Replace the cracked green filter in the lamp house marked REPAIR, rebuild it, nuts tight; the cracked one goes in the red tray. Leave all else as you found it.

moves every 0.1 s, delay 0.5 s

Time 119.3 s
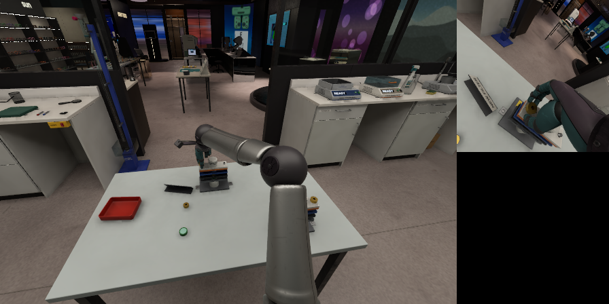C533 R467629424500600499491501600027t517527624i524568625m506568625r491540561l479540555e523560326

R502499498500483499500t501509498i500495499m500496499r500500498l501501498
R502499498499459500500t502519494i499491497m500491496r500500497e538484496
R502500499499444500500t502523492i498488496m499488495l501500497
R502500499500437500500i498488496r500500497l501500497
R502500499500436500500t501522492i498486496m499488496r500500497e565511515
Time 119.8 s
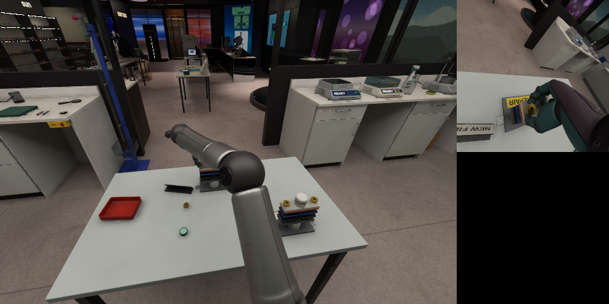C533 R467628424500600500553500585022t515528624i523564625m506565625r490540566l478539560e507564327

R502499499500437501500m500489496l500500498
R503499500500439501500r500500497l500500498
R503499500501449502500l500500498
R503499500501462502500t501517495i498490497m500492497
R502499500500486501500t500506498i499497499m500497499r500500501l500500501
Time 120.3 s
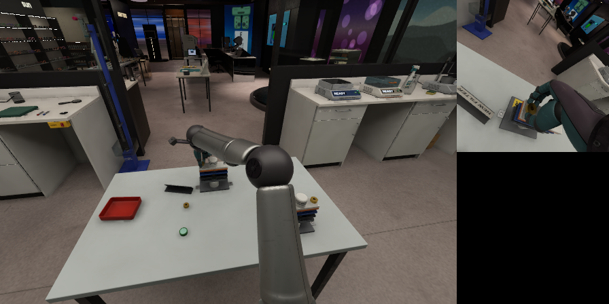C533 R467629424501600499481501598017t516531624i524564625m505564625r490540562l479540556e526560327

R501499499500509500500t500499500i500501500m500501500
R501500499500532500500t500497500i500503500m500504500e481473483
R500500498500548500500t500496500i500504500m500505500
R500500498500557500500t500497500
R499498499501562500500m500501500e439474477
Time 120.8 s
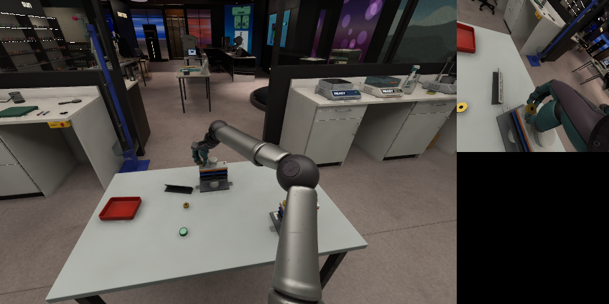C533 R467628424500600500425500566018t516531624i524563625m505563625r490540559l479540554e541572336

R499497500501564500500i500502500r500500501
R499497500502566500500t499501501i499497500m501499501r500500505l500499505
R500497500502558500500t499504501i499494500m501496501
R499498499501546499500m501496500
R500498499500522499500t500503499i500498499m500498499
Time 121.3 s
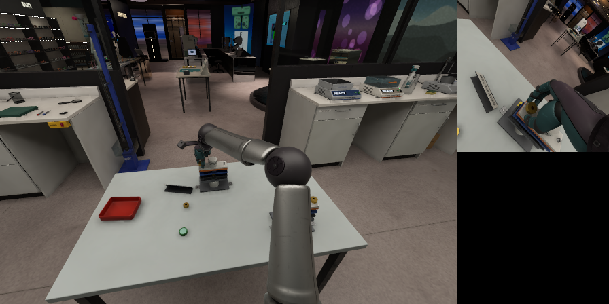C533 R467629424501600499479501598027t516526624i524568626m505568625r490540561l478540555e526560327

R501499498500498499500t501511497i500495498m500496498r500500499l501501499
R502498498500472500500t503519494i499491497m500492497r500500497l501501497
R502498498500452500500t502517495e546483495
R502498499500440500500t502518494i498490497m500491497r500500497l501500497
R502498499500436500500t501520493i498489497m499490496r500500497l501500498
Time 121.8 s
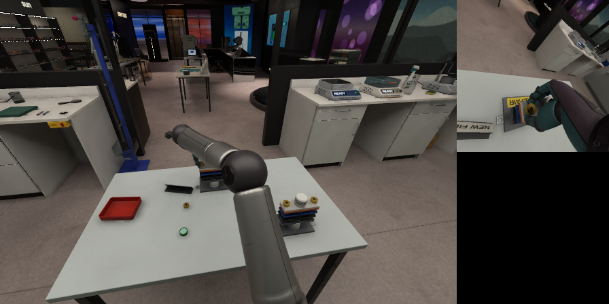C533 R467628424500600500551500586021t514528625i524564626m506565626r490540566l478539560e508563326

R502498499500436501500t501523491i498487496m499489495l501500498
R502498499500437501500r500500497l500500498e562533528
R502497500500443501500l500500498
R502496500500453502500t500522492r500501497l500500498
R502496500500468502500
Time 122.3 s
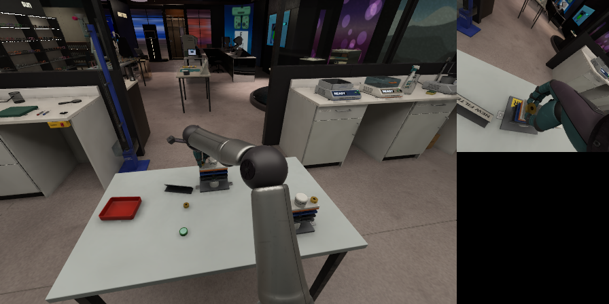C533 R467628424501600499492501600018t516531624i524564625m506564625r490540562l479539556e523559326

R502496500500482501500t500521492i498488496m501490496r500501498l500501498
Rt499519493i498489496m501491496
Rt499517494i498490497m500492497r499501499
Rt499516495m500492497r499501499l500501499
R501497499t499515495m500493497
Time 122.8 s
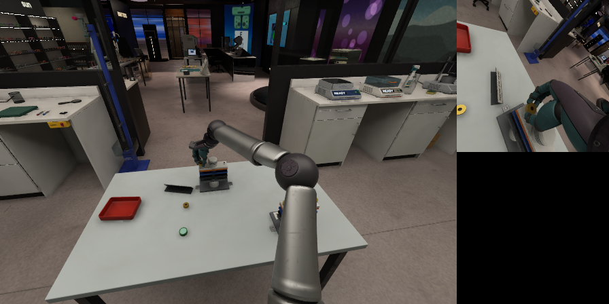C533 R467628424501600500427501568017t516532624i524563625m505564625r490540558l479540553e540570335

R501497499501505501500t499509497i499495498m500496498
R501498499501513501500t500501500i500499500m500499500r501500500l500499500
R501498499500527500500t500498500i500502500m500502500
R500499499500541499500t501496500i500504500m500504500
R499501498500553499500t501496500i500504500m500504500e456461473
R499501498500559500500m500503500
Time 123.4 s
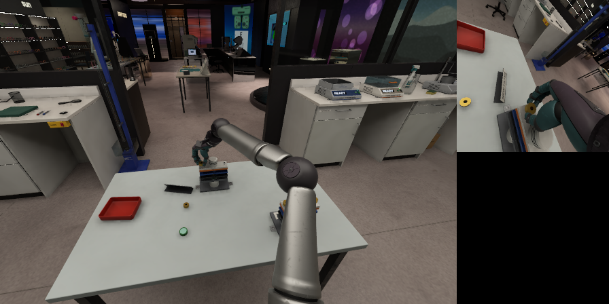C533 R467628424501600500420501560018t516531624i524564625m506564625r490542556l478541551e542575337

R500500499501563501500t500497500i500502500m500501500r500498502l500500503
R500499500501565500500t499498500i499501500r499499506l501499503
R500498500501564499500t499505500i499494500m500495500r499499509l501499508
R499499499501553499500t499505500i499494500
R499500498501537499500i500494500m500495500
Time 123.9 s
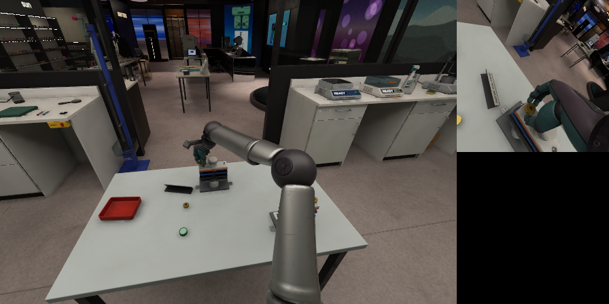C533 R467628424501600499452501588025t516527624i525568625m506568625r491542557l478540551e534564330

R500500498501512499500i500499499m500499499e490509505
R502500498500488499500t501511497i499495498m500495498r500500499l500500499
R502500498499463500500t502520493i498491496m499490495r500500497l500500497
R503500498499447500500t502523491i498488496m499488495l501500497
R503499499499438500500t501522492r500500497
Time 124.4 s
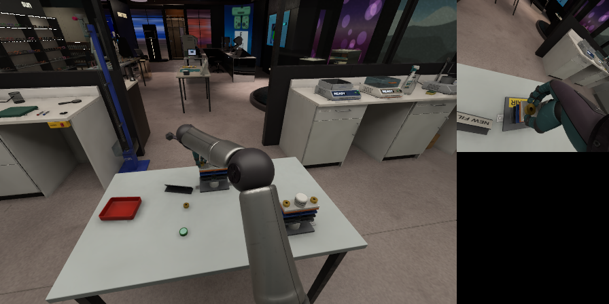C533 R467628424499600500541501591023t515528624i524565626m506566625r490540565l479539558e509562326

R502499499500436500500i498487496r500500497l501501498e564507513
R502499499500436500500l501500498
R503498500501438501500r500500497l500500498
R503497500501447502500r500501497l500500498
R503497500501458502500
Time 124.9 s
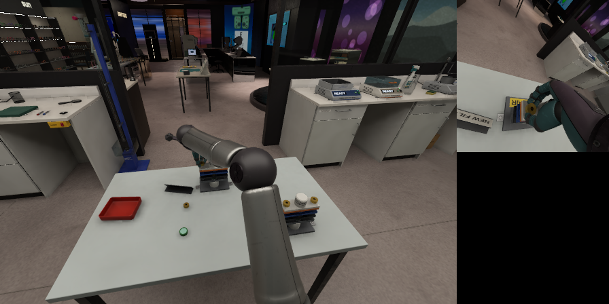C533 R467628424500600499513501599017t516532623i524564625m506564624r490540563l479539557e519559325

R503498500500474501500r500501497l500501498
R502499500500486501500
hold
Rr500501499l500501499
hold
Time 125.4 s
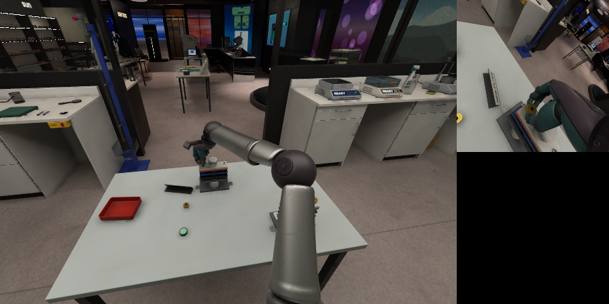C533 R467628424501600500432501573017t515531624i524563625m505564624r490540559l479540554e540571335

hold
R501498500t501522492r499501499l500501499
R501496499
R500487498500501500500
R496477494500503500500
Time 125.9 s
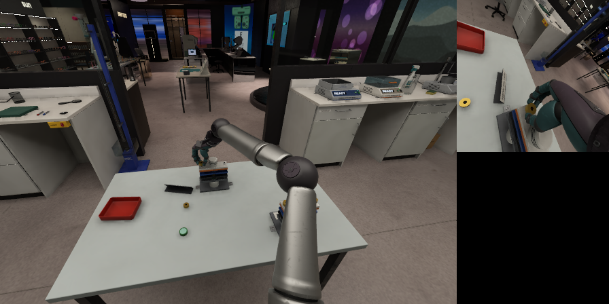C533 R467628424500600500420500560017t515531624i524563625m505564624r490542557l478541552e542575337

R485477485500509500500
R473484474500515500500e486472481
R464493465500520500500e480466475
R461497461500522500500e473465472
R460499460500523500500e466467470
R461499461500523500500
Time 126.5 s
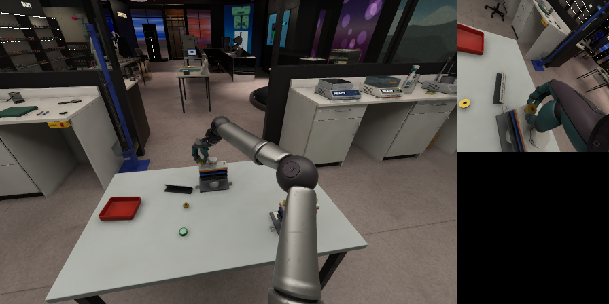C533 R466623423500600500422500562017t514531624i524563625m505564624r489542556l478542551e540571335

R461499461500523500500
R461499461500523500500
R460501461501523500500
R461506462501523500500
R467522467500520500500
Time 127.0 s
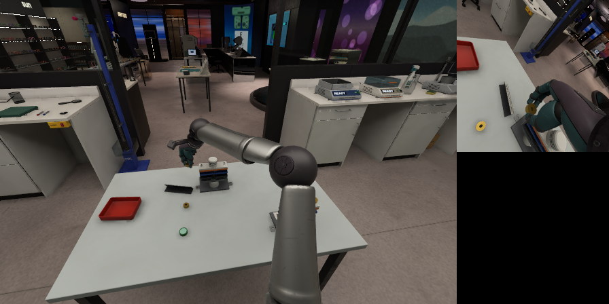C533 R451621409500600500443500582017t514531624i524563625m505564624r489542556l478542551e529557323

R476539475500515500500t504522492r500501500e469507499
R487556485500509500500e476512508
R494563493e481515513
R499565497
R501564499
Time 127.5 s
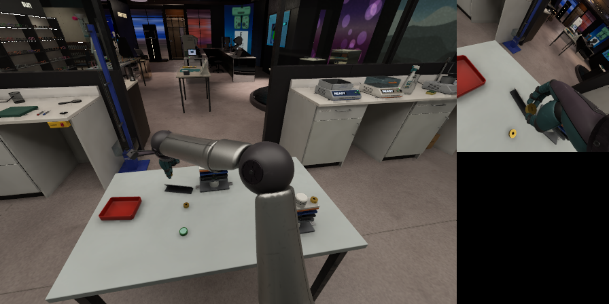C533 R434622393500600500474500597017t514531624i524563625m505564624r489542556l478542551e511551313

R501555499
R501544499
R501530499
R502520499t502519494i498490497m500491497
R501510499t501508498i499496499m500496499
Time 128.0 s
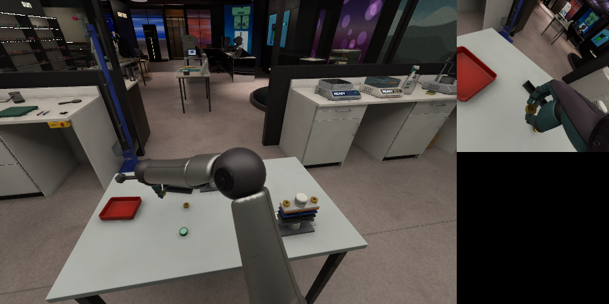C533 R429644388501600500485500599017t514531624i524563625m505564624r490543556l478542551e503555317

R501504499t500499500i500501500m500501500
Rt500497500i500503500m500503500
Rt500496500i500505500m500505500
Rt501493500i500507500m500507500r500498503l501498502
Rm501504500r500499503l500499503
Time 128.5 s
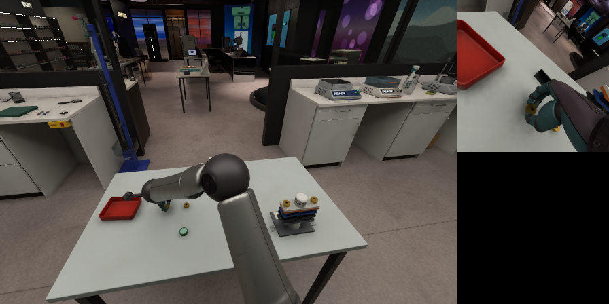C533 R429663388501600500484500599017t514531624i524563625m505564624r490543556l478542551e497561320

Rt501494500i500503500r500498507l501498506
Rt500497500r500500504l500499503
Rt500499500r500499503l501498504
Rr500500502l501499503
Rt500501500
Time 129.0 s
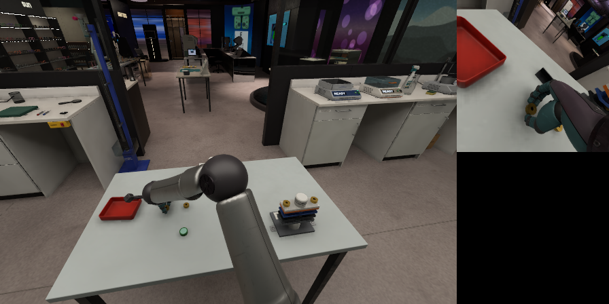C533 R429664388500600500484500599030t515525624i524569625m505570625r490542557l478541552e497562320

Rr500500502
Rr500500502l500500501
hold
R501491499r500499501
R501479499r500499501
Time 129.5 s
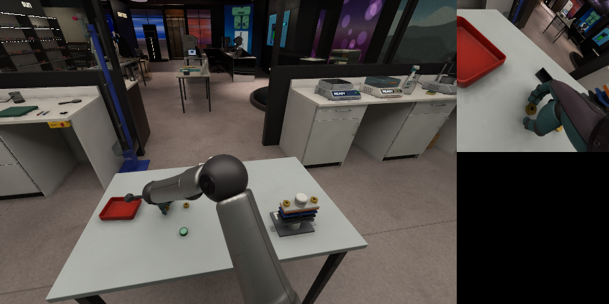C533 R429664388500600500484500599035t515522624i524571625m506571625r490541564l479539558e497562320

R501462500e515489495
R501447500
R501437500
R501432499
R501430499
R502431499t500495500i500505500m500505500
R509438505t500493500i500508500m500508500e515490492
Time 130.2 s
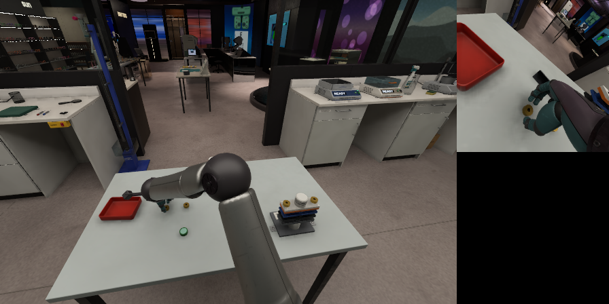C533 R429656388500600500485500599034t515522624i524571625m506571625r490540566l478539559e501558318

R519450512e518493497
R534468524
R545484532
R552494537
R555498539
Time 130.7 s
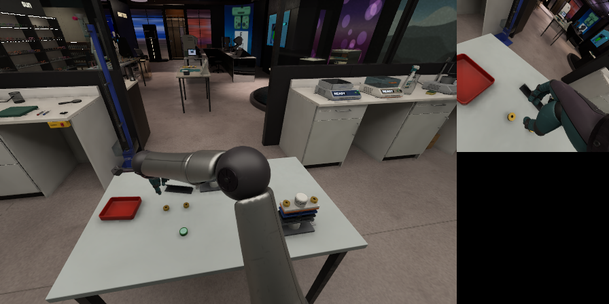C533 R428630388500600500484500599035t515522624i524572625m506572625r490540566l478539559e506552313

R555499539
R555499540
R555499539e525508515
R555499539
R554500538
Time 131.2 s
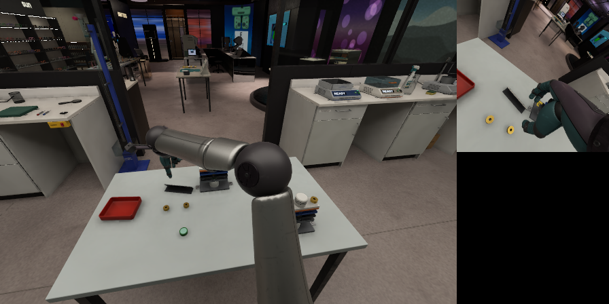C533 R444616400500600500484500599049t515515624i524579625m506579625r490540566l479539559e517550314

R550500536
R539506527
R525513517
R512518507
R505520502
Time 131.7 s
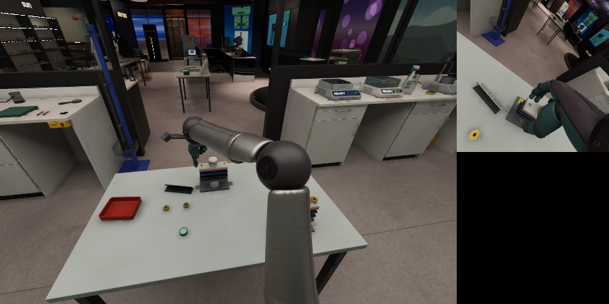C533 R468616417500600500484500599049t515515624i524579625m506579625r490540566l479539559e527553319

R502519500
R501517499
R500513499
hold
hold
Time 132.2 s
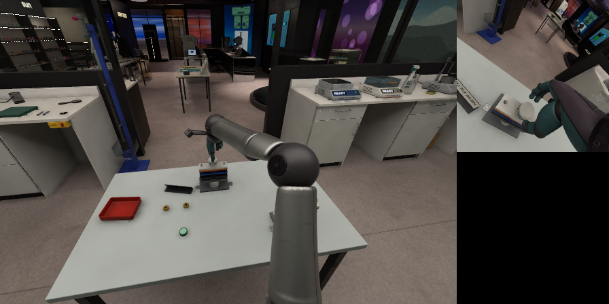C533 R480621426500600500484500599049t515515624i524579625m506579625r490540566l479539559e531557323

Rt500504500i500497500m500497500
Rt500512500i500488500m500489500
hold
Rt500501500i499500500m500500501
Rt501510498i499498499m500499499r500500499l500501499
